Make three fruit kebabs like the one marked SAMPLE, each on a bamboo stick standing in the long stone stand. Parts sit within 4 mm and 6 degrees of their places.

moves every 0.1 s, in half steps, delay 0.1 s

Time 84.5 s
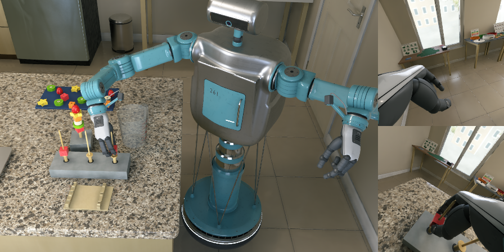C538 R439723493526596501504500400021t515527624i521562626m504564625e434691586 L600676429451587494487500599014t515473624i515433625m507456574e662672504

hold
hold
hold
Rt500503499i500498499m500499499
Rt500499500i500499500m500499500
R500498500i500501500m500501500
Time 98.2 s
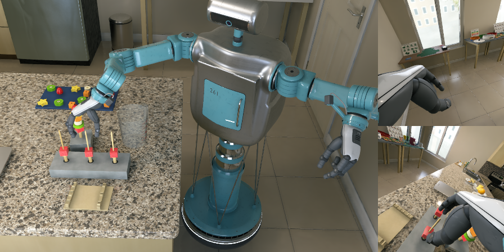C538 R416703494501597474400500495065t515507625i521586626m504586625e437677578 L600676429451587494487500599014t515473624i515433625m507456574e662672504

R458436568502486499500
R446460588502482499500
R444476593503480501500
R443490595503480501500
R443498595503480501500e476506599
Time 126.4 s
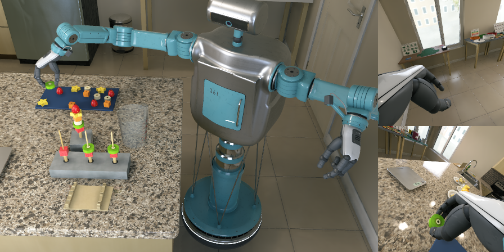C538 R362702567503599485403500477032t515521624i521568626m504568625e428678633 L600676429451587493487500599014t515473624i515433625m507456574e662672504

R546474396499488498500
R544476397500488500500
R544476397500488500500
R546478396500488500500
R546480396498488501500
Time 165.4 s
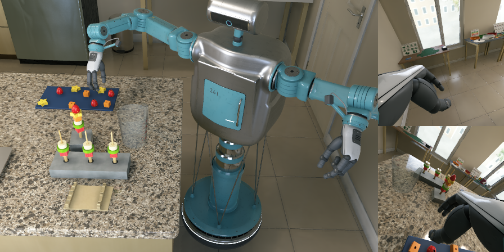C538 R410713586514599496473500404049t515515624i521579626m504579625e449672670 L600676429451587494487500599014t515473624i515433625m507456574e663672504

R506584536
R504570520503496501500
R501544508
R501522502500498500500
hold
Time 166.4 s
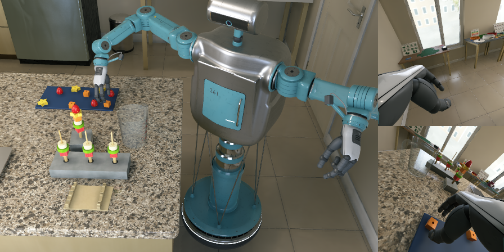C538 R412734595514599497480500402047t515516624i521578626m504578625e452672673 L600676429451587494487500599014t515473624i515433625m507456574e662672504

R504536500t500504500i500496500m500495500
R501528502i500496500m500495500
R500518500t500503500i500495500m500495500
R500510500t500503500i500496500m500495500
R500504500t500504500i500496500m500495500
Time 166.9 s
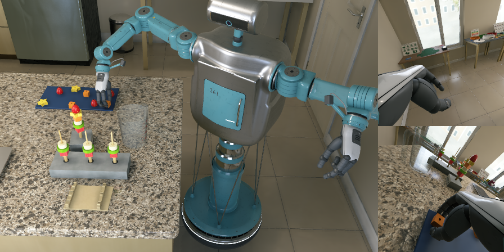C538 R413742594514599497479500402033t515522624i521570625m504570625e451672672 L600676429451587494487500599014t515473624i515433625m507456574e662672504

Ri500496500m500495500
Rt500504500i500496500m500495500
Rt500504500i500496500m500495500
Rt500504500i500496500m500495500
Rt500499500i500499500m501500500
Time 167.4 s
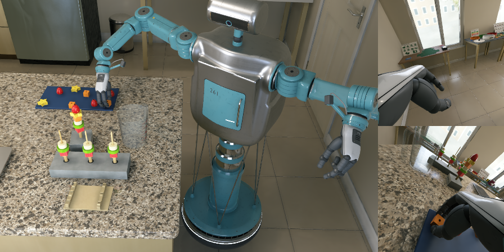C538 R413742594514599497479500402022t515526624i521564625m504562625e451672672 L600676429451587494487500599014t515473624i515433625m507456574e662672504

Rt500504499i500498499m500499499
Rt501507498i500497499
hold
Rt500507499m500497499
R500488500i500496499
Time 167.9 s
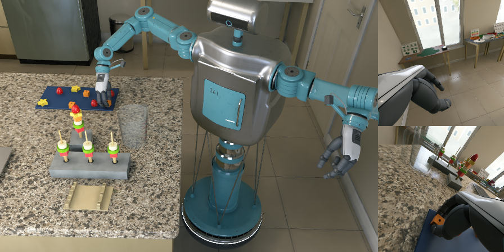C538 R413742594514599497479500402020t515527624i521563625m504562625e451672672 L600676429451587494487500599014t515473624i515433625m507456574e662672504

R500466500
R505446485500498500500
R510438460
R517438433500496500500
R523440416500494500500
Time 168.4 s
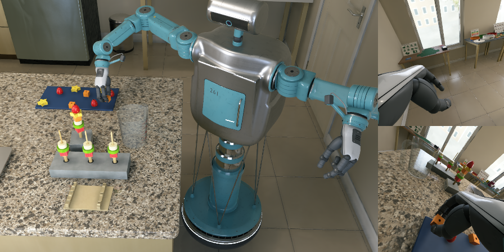C538 R414732591514599497480500402020t515527624i521563625m504562625e451671672 L600676429451587493487500599014t515473624i515433625m507456574e662672504

R526442408500492500500
R527444404500492500500
R526446402500492500500
R525448400497494499500
R525450400497494499500
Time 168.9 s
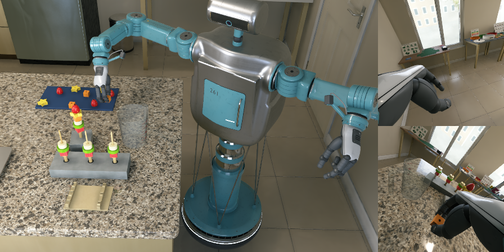C538 R420717567514599499486501401020t515527624i521563625m504562625e439675659 L600676429451587493487500599014t515473624i515433625m507456574e662672504

R528452401500492500500
R527454399500492500500e462504397
R527456397500494500500
R527456397498494501500
R529458399498492501500
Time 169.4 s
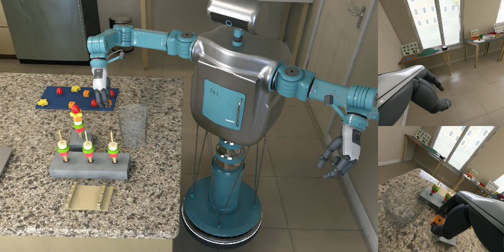C538 R426705541514599499492501400020t515527624i521563625m504562625e428678633 L600676429451587493487500599014t515473624i515433625m507456574e662672504

R528460397498492501500
R528464397500492500500
R528468395500492500500
R528472395498492501500e521472395
R527482399499494503500
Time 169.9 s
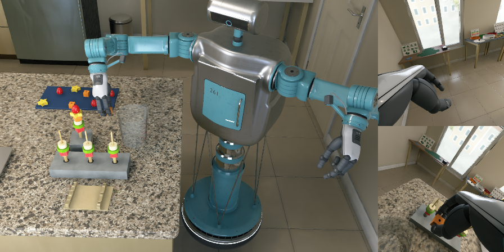C538 R434695513515599501500501400020t515527624i521563625m504562625e428675603 L600676429451587493487500599014t515473624i515433625m507456574e662672504

R525496409499494503500
R517508433
R508512467
R501510491
R500506500
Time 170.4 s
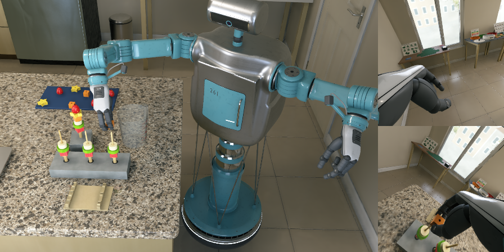C538 R439694494514599501504501400020t515527624i521563625m504562625e434671584 L600676429451587494487500599014t515473624i515433625m507456574e662672504

hold
hold
hold
hold
R502510499
R504518499499498498500
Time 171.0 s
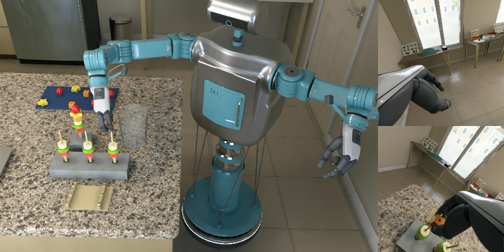C538 R439695493514599501504500400020t515527624i521563625m504562625e434672584 L600676429451587494487500599014t515473624i515433625m507456574e662672504

R502520499
R500516500
hold
hold
hold
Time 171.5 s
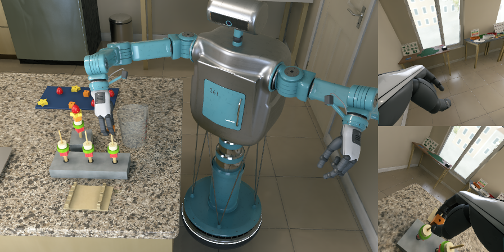C538 R439699493515599500505500400020t515527624i521563625m504562625e434674585 L600676429451587494487500599014t515473624i515433625m507456574e662672504

R500520500
R500540500
R500554500
R500556500
R500546500
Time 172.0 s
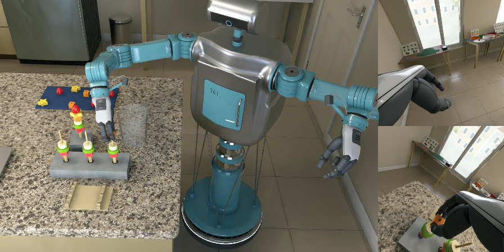C538 R439707493515599500505500400020t515527624i521563625m504562625e433678586 L600676429451587494487500599014t515473624i515433625m507456574e662672504

R500530500
hold
hold
hold
Rt501505499i499497499m500498500
Rt500502500i500499500m500499500
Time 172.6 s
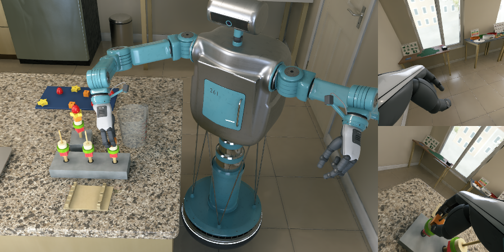C538 R439712493515599500505500400020t515527624i521563625m504562625e433681587 L600676429451587494487500599014t515473624i515433625m507456574e662672504

R500498500t500499500i500501500m500501500
Rt500499500i500501500
R500498500t500498500i500502500m500502500
R500492500t500498500i500503500m500503500
R500468500t500495500i500507500m500508500
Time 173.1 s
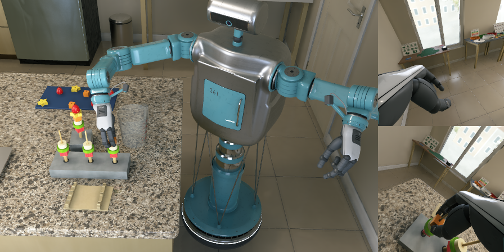C538 R439712493515599500505500400023t515525625i521564625m504563626e433681587 L600676429451587494487500599014t515473624i515433625m507456574e662672504

R498442501t500490500i500512500m500513500
R496418506t500490500i500512500m500513500e502454495
R489410517t500494500
R472420543500502500500
R453442568
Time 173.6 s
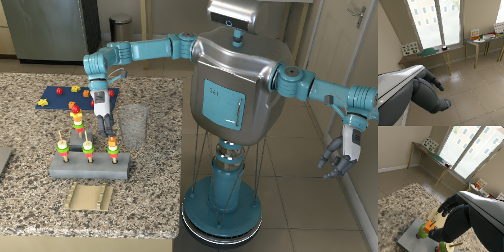C538 R438696495515599500505500400047t515515625i521578625m504578626e433673586 L600676429451587494487500599014t515473624i515433625m507456574e662672504

R440464583
R438478589
R439490590500502500500
R439500590e484502575
R439506590
